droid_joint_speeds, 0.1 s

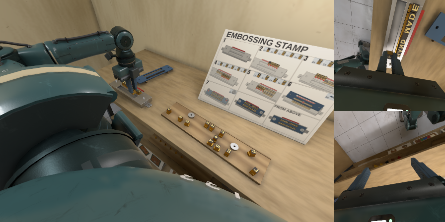R joints 40 113 -14 123 -59 103 -154, 260 -404 257, 0 0 -100, 0 100 0, 110. L joints 101 106 -101 111 87 -90 -76, 284 526 66, 0 0 -100, 99 16 0, 13. Torso joints 334. Base. Head 49 47. Camera 81 61 442, 45 52 -73, 76 -65 0

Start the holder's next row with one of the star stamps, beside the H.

[-0.01, 0.00, 0.01, 0.00, 0.00, 0.00, 0.00, 0.00, -0.03, -0.01, -0.05, -0.01, -0.02, 0.08, 0.01, 1.00, 0.000, 0.000, 0.000, 0.00, 0.00, 0.00]
